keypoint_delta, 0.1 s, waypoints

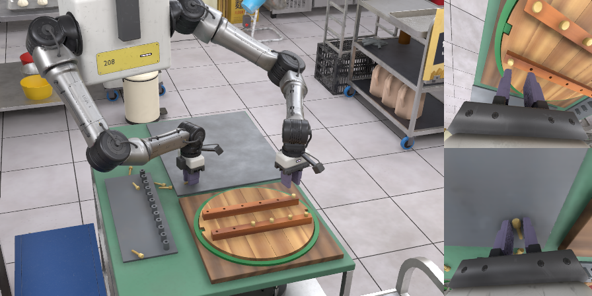R -89 1119 1688, 0 100 0, 52 0 -85, 20. L 226 1013 1523, 0 100 0, -85 0 -52, 24. Base. Camera 1982, 1 51 86, 100 -1 0

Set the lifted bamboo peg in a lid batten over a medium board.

R491500493500500499500500499 L501500502498499496498500496 B500500500
